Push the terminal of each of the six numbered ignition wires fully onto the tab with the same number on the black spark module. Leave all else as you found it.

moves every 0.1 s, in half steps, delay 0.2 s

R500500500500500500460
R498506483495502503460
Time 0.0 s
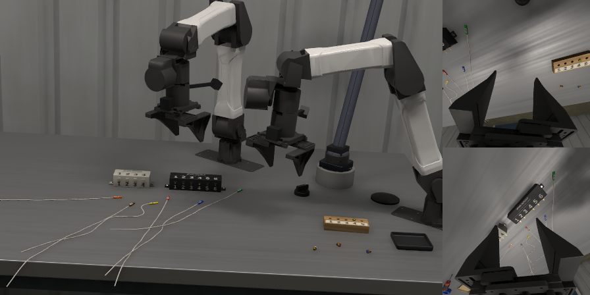C519 R492645685500600499581499442075 L550650648499600501580501440075

R495514460490504510460
R496522429482504516474
R496532401475504521500
R499538377468502525500
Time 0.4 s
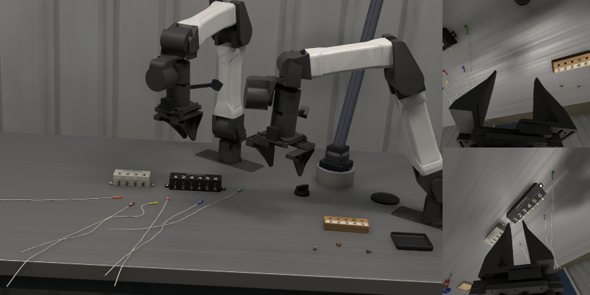C519 R492646683499600497582499442017 L550650648499600501580501440075

R503544359463500528500
R510548359463498528500
R512552367466496525500
R511554390470494522500
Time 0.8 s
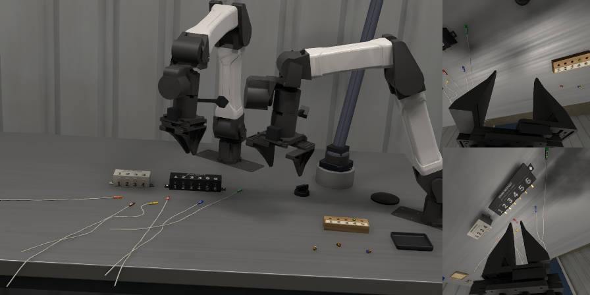C519 R495652667489598485584501445017 L550650648499600501580501440075

R509554416476496517500
R506548446485496511500
R508540475494498507500
R506528491502500502500
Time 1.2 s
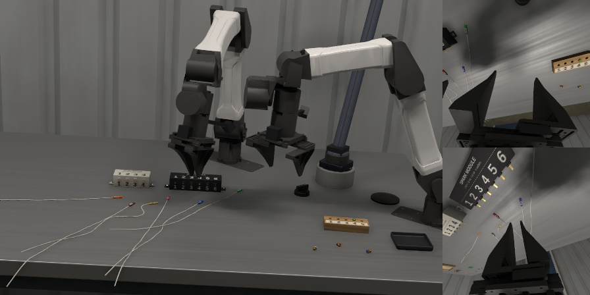C519 R498660655483595475586502449017 L550650648499600501580501440075

hold
hold
hold
R498502500500502502500
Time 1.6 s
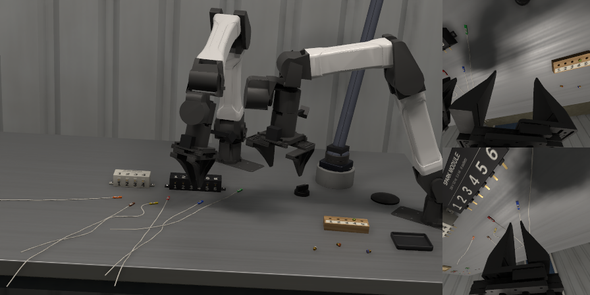C519 R499664654483595475586503450017 L550650648499600501580501440075

R503504497493504503500
R508508494489504502500
R512514494
R512518492488502499500
R510524494490502498500
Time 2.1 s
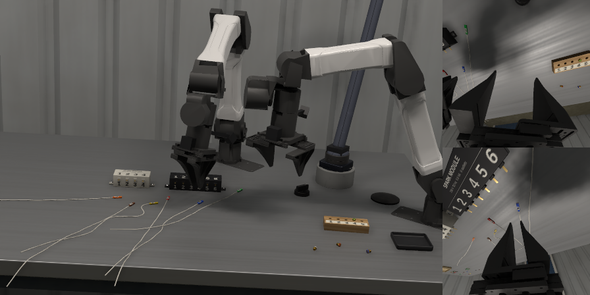C519 R500664655483595475586503450017 L550650648499600501580501440075

R505526495
R505522497497502497500
R504514499498502498500
R504508499
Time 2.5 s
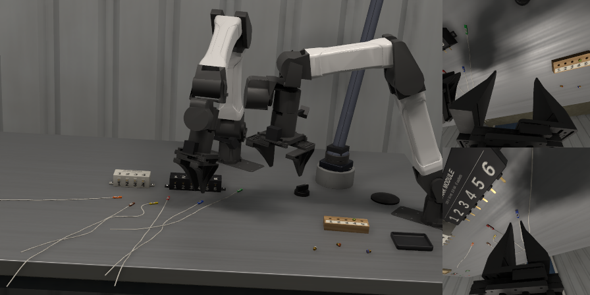C519 R501669656483595473586501449017 L550650648499600501580501440075

R504506501
hold
hold
R503504497
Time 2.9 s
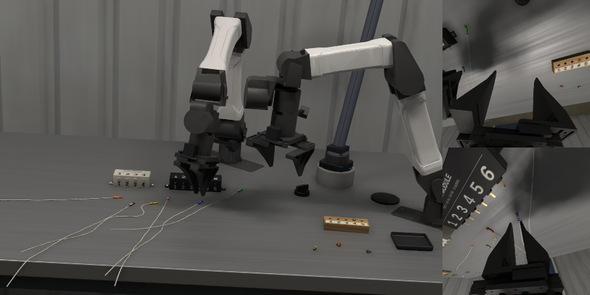C519 R501670657483595473586501449017 L550650648499600501580501440075

R501508494
hold
hold
hold
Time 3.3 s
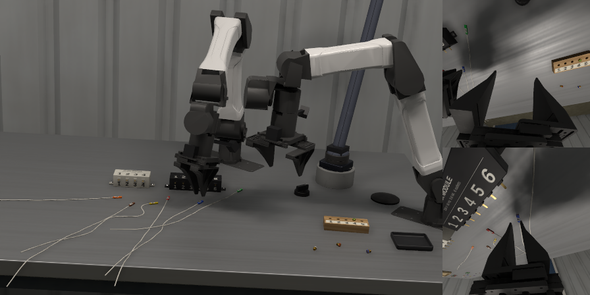C519 R501670657483595474586501449017 L550650648499600501580501440075

hold
R503506497
R503510497
hold
hold
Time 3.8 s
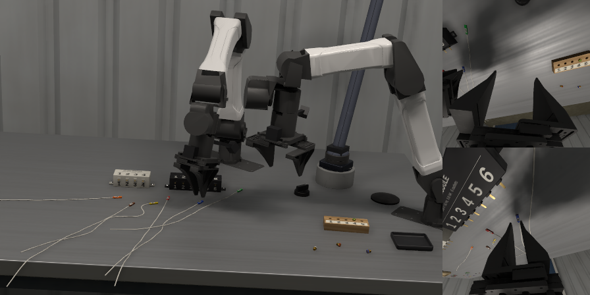C519 R501671657483595473586501449017 L550650648499600501580501440075

hold
hold
R503502497498500498483
hold
hold
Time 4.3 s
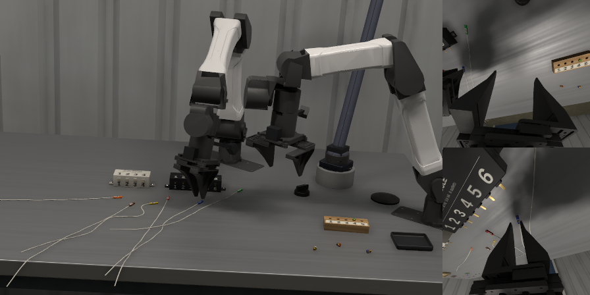C519 R501672657483595473586501449017 L550650648499600501580501440075

hold
hold
hold
R503502497498500498515
hold
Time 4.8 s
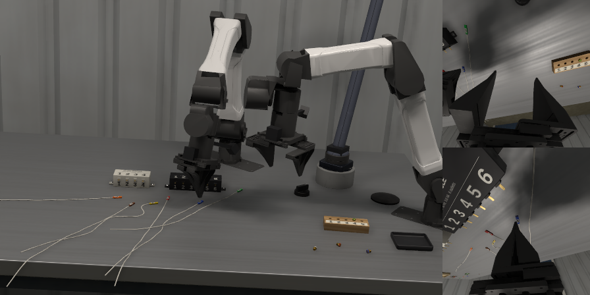C519 R501672656483595473586501449000 L550650648499600501580501440075

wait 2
R502502492
R500500484497502497500
R499502477495502497500
R497508477492502498500
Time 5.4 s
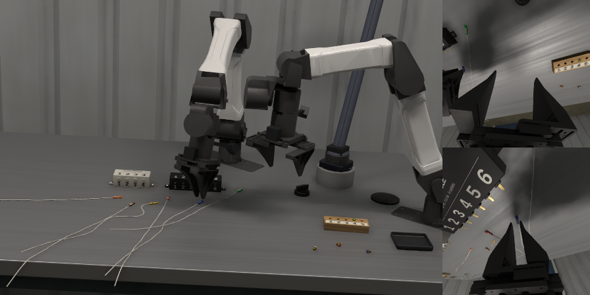C519 R502672656484595473586500449015 L550650648499600501580501440075

R498516481492502498500
R499520487
R501520494497504497500
R502516498
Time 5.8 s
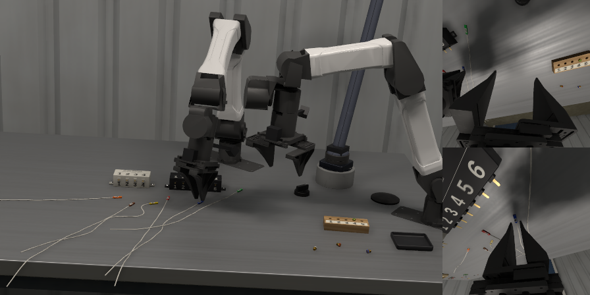C519 R501673654484595472586499449015 L550650648499600501580501440075

R504512499498502498500
hold
hold
R502508498501502496485
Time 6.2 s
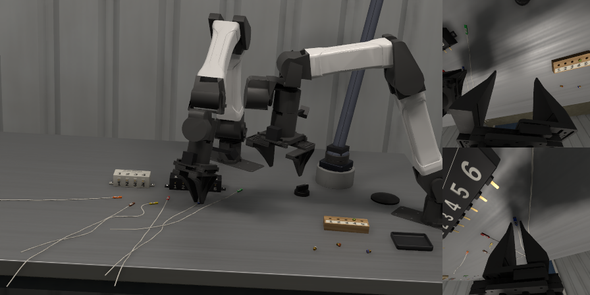C519 R501674655484594471586499448015 L550650648499600501580501440075

hold
hold
hold
hold
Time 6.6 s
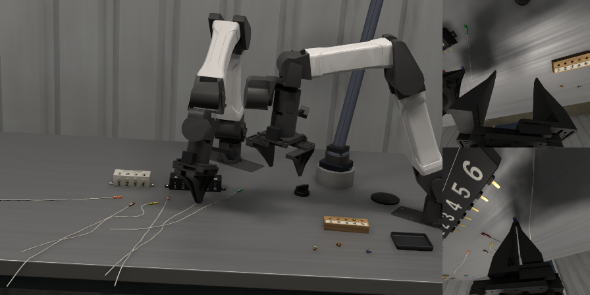C519 R501674655484594472585499448004 L550650648499600501580501440075

hold
R506494510505492497500
R508478520509480498500
R513458524511460498500
R519442525508442500500
R533446528504430501500
R548460532500424502500
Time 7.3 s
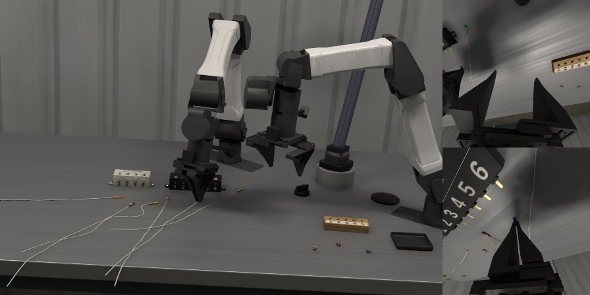C519 R501671655486595472589500455004 L550650648499600501580501440075

R555484529497428503500
R550504524493436503500
R534518520493450503500
R519524517494464501500
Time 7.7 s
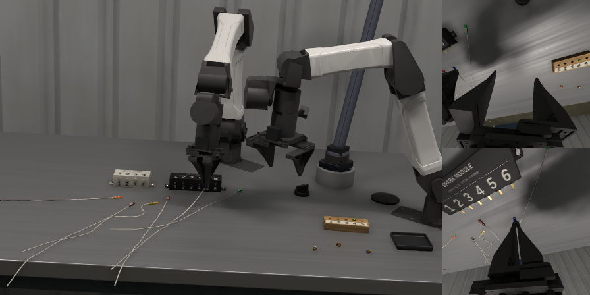C519 R507665659494595468599501485004 L550650648499600501580501440075

R509520516496480501500
R504514519498492500500
R503506513
R503502507
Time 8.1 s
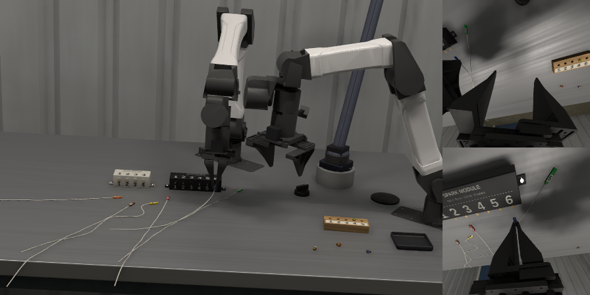C519 R511668663499595467600501500004 L550650648499600501580501440075

hold
hold
R502498509500500500500
R502500519504500499500
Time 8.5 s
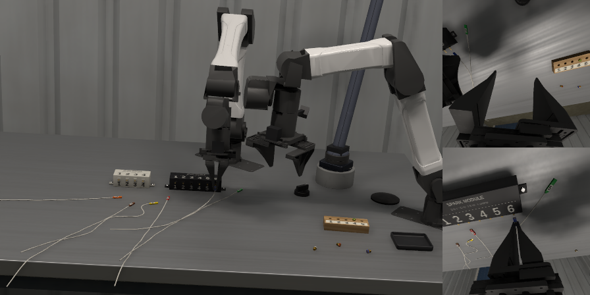C519 R511669665499595468600502501004 L550650648499600501580501440075

R501500521
R501500521
R502502529508500500500
R502504535513500499500
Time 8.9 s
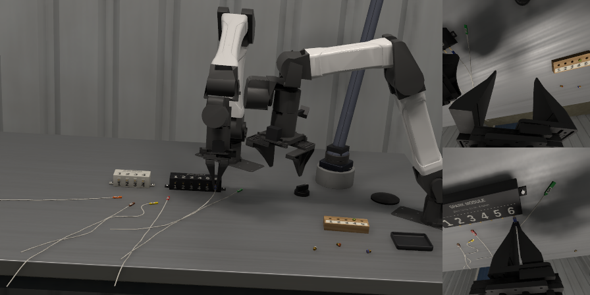C519 R511669667499595468600501501004 L550650648499600501580501440075

R502506537515500499500
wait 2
R506508600544500498500
R512510663570502498500
R513504714591502496500
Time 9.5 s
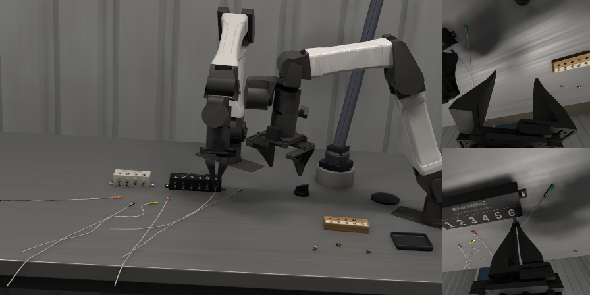C519 R511669668499595469600501501004 L550650648499600501580501440075

R514498752607502498500
R514494755609502498500
R510492726597502497500
R504494628555502500500
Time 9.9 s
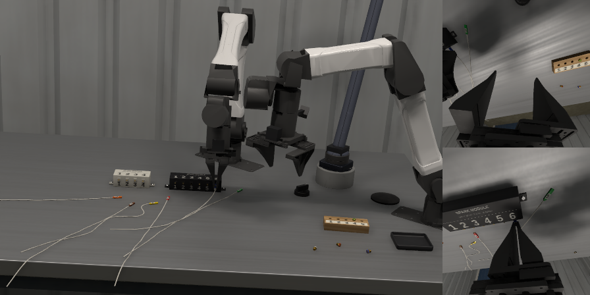C519 R512670671500596472600500501004 L550650648499600501580501440075

R497494524512500503500
R495486466487500503500
R495482439475498502500
R497490460484500500500
R499498487494500499500
R500500498498500500500
hold
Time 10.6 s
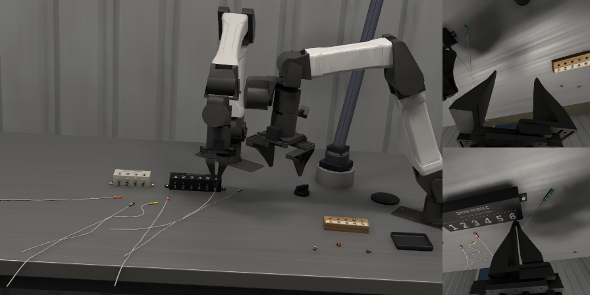C519 R511669669498595468600502501004 L550650648499600501580501440075

hold
R500500498498500500510
R500500498498500500509
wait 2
R500496498500500500500
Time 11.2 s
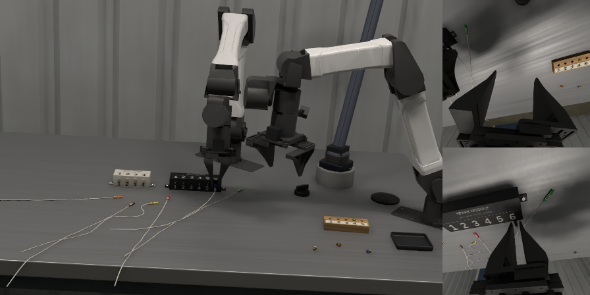C519 R511670669498595469600502501013 L550650648499600501580501440075

R501484506504500499500
R495470511509500498500
R475464501508498500500
R451464483504496499500
R416478464500496500500
R392490451496500501500
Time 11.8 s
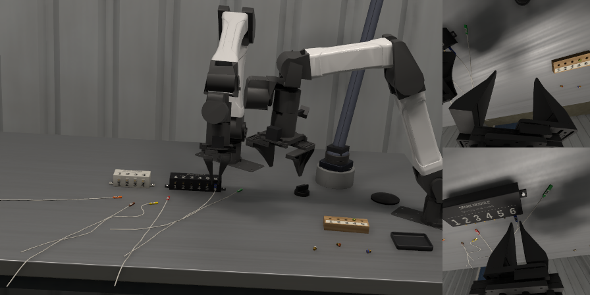C519 R510666668498595469600502500013 L550650648499600501580501440075

R388502452495504503500
R395510458495506503500
R412516462495506503500
R430520466496504501500
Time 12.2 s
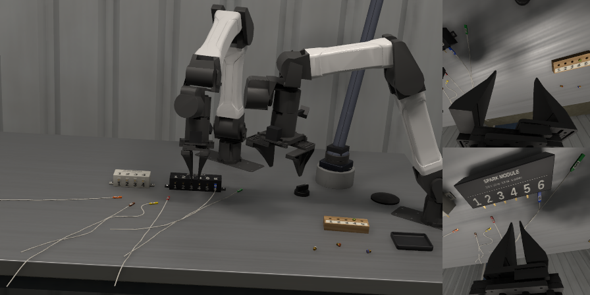C519 R495664663496595469600503496013 L550650648499600501580501440075

R449518472496504499500
R467516482498502500500
R482510490
hold
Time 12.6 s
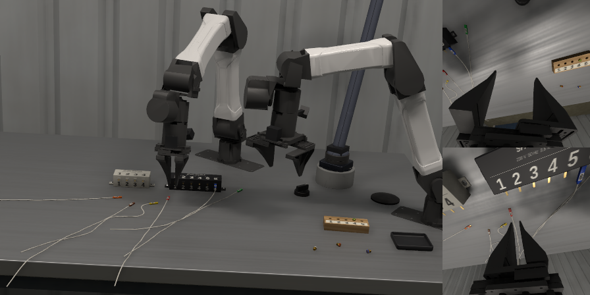C519 R483667658494595468599504490013 L550650648499600501580501440075

R497502493498498500500
hold
hold
R498510491496500499500
R496520491494504501500
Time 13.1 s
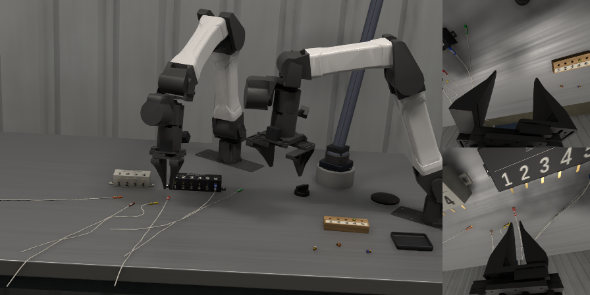C519 R481668658493595469599503490013 L550650648499600501580501440075

R497530493
R499534496496504499500
R497532495
R497528493498504500500
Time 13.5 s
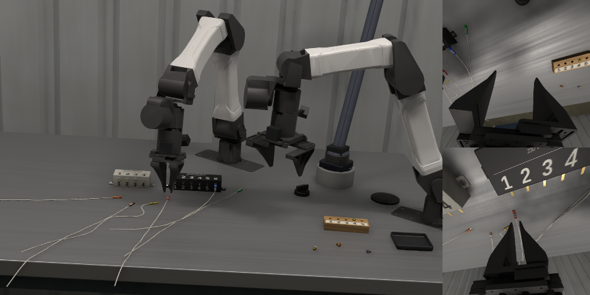C519 R481671658493595469599503489013 L550650648499600501580501440075

R497522497500504498500
R498516500
hold
hold
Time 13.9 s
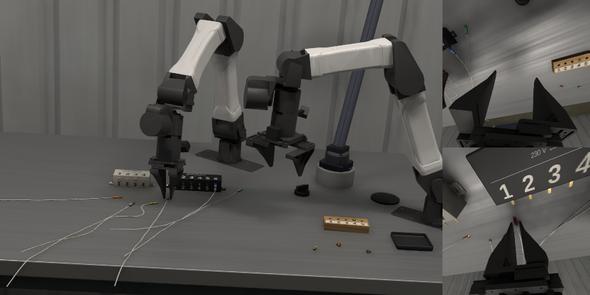C519 R481674658493595469599503488013 L550650648499600501580501440075

R500508500500502500487
hold
R502508500
hold
hold
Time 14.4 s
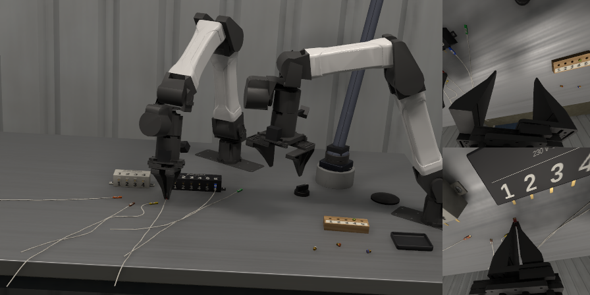C519 R481675658493595469599503488005 L550650648499600501580501440075

hold
R508492512505498495500
R515472522510492494500
R521450523510488494500
R528434521507486495500
R536446512500488500500
R549468503495490503500
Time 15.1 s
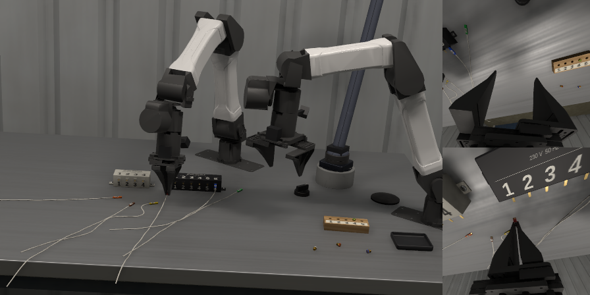C519 R482669659494595470599503490004 L550650648499600501580501440075

R549494503493488505500
R542514503493486503500
R523522509493486503500
R507522514496486501500
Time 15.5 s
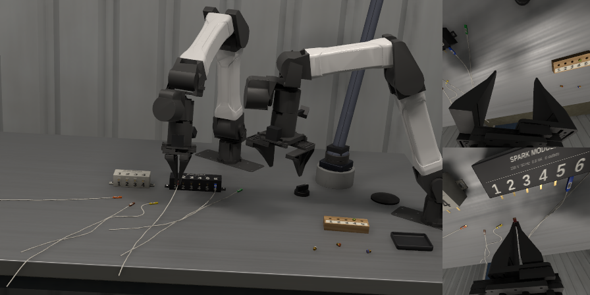C519 R488666660496595469600504497004 L550650648499600501580501440075

R498516518496490499500
R496510519498494500500
R497504514498498500500
hold
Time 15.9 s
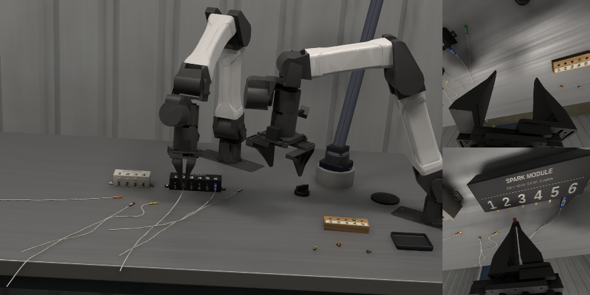C519 R490669664497595468600503501004 L550650648499600501580501440075

R500498500498498500500
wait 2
R501500506500496500500
R501500515502496500500
R500500518
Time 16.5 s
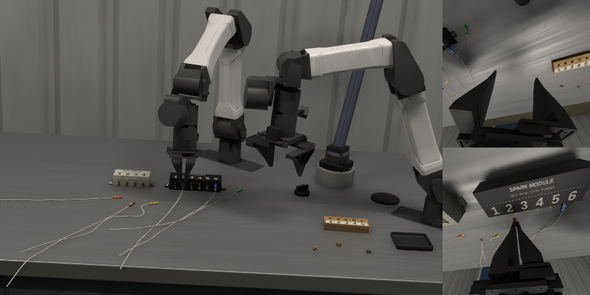C519 R490670666497595469600503501004 L550650648499600501580501440075

R500500518504498499500
R502500525509500498500
R507504532513500497500
R507504532
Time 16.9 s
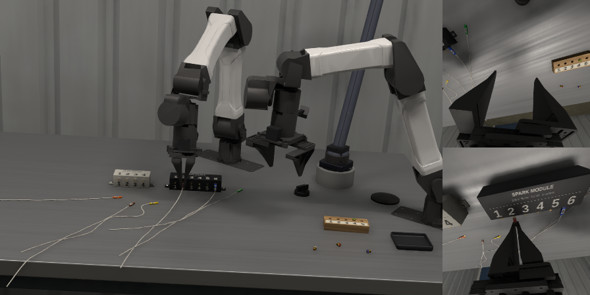C519 R490670668497595470600503501004 L550650648499600501580501440075

R507502532
R507502530513500499500
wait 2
R518506590538504494500
R529508650564506490500
R539502700585506489500
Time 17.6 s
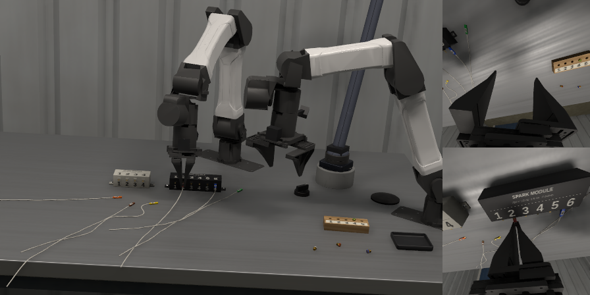C519 R490670669497596470600503501004 L550650648499600501580501440075

R545494734600506486500
R547492736602504484500
R543490709591504486500
R524494612551502493500
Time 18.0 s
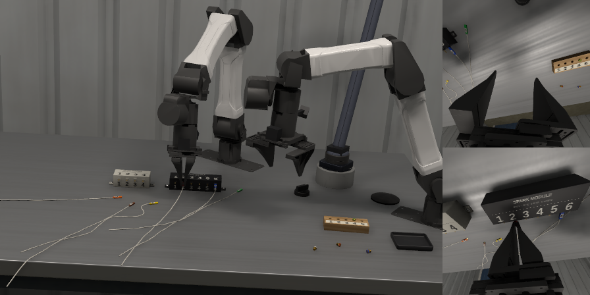C519 R490671672498596473600503500004 L550650648499600501580501440075

R508496512506498499500
R498488463485496503500
R495484441474496504500
R498490463484498500500
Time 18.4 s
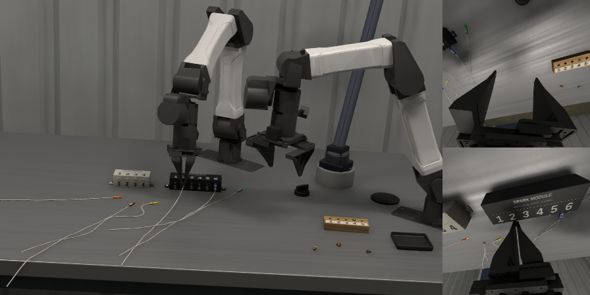C519 R490670671497596471600504501004 L550650648499600501580501440075

R500496490494500499500
R502498498498500498500
R502498500
hold
hold
R504498499498500500510
R505498497498500500509
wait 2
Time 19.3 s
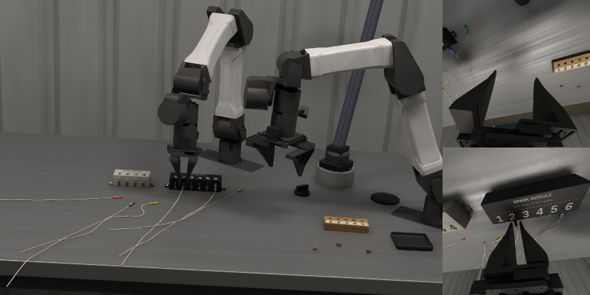C519 R490670670497595469600504501013 L550650648499600501580501440075

R503492503502502498500
R508478510507502495500
R502468509507512495500
R489470502505528497500
R470476495502548498500
R450482486500568498500
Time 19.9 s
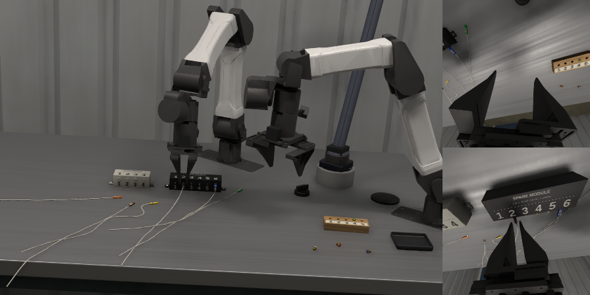C519 R490667669497595470600503500013 L550650648499600501580501440075

R428488482500588500500
R411492478498602500500
R404498478498610498500
R402502482498614498500
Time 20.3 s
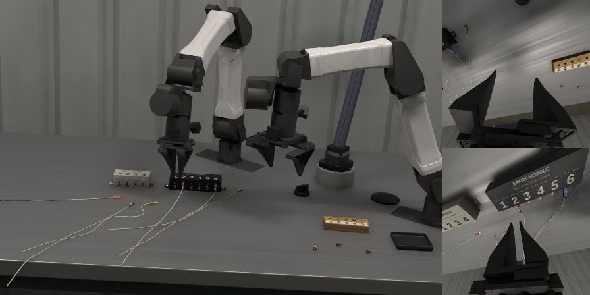C519 R483664666489595471596502472013 L550650648499600501580501440075

R403504484499614496500
R405508486499614496500
R410512488499608496500
R415516487499602496500
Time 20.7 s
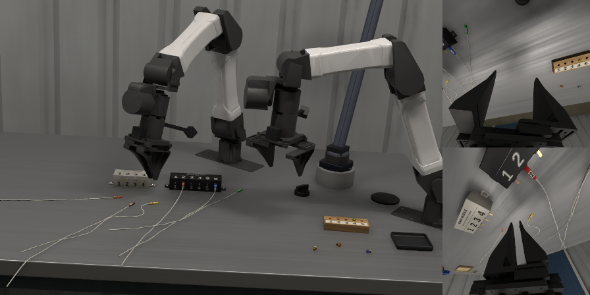C519 R469664663478595477575501434013 L550650648499600501580501440075

R425518487498586498500
R437518488498568498500
R451518489498546500500
R463516490500524500500
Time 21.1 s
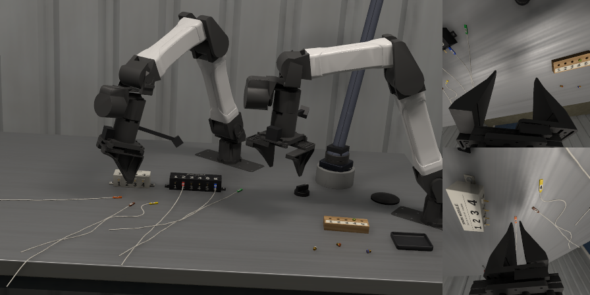C519 R454666659471595487533498406013 L550650648499600501580501440075

R475512492500510500500
R485508494
hold
hold
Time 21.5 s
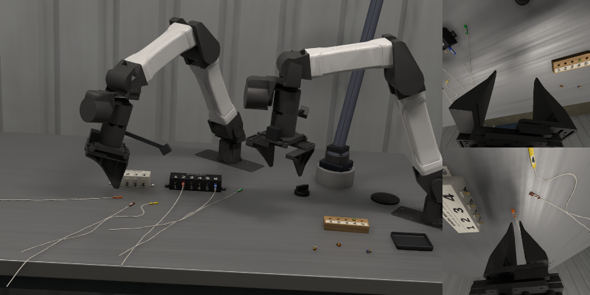C519 R448668657469595490521497402013 L550650648499600501580501440075

hold
R495508497497496503500
R491514494495492505500
R493528494495490503500
R495532497498490502500
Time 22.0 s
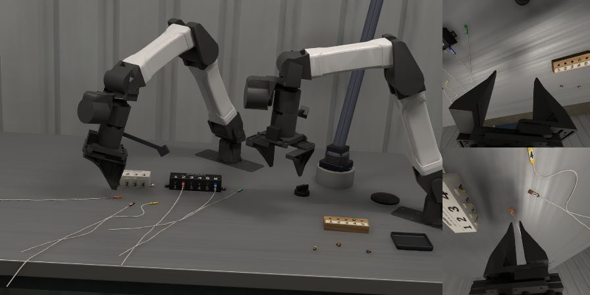C519 R448669657469595490521497402013 L550650648499600501580501440075

R497532495498490502500
R500530498500492500500
R504526499
R504518499500494498500
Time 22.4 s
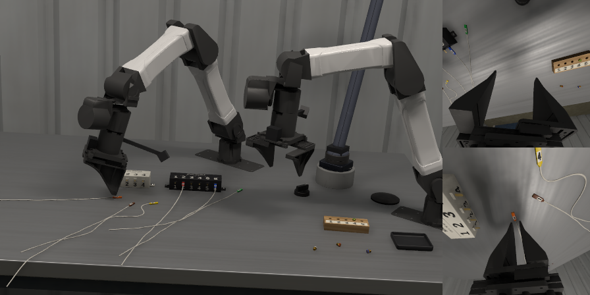C519 R448673658469595489524497403013 L550650648499600501580501440075

hold
R502512498
hold
hold
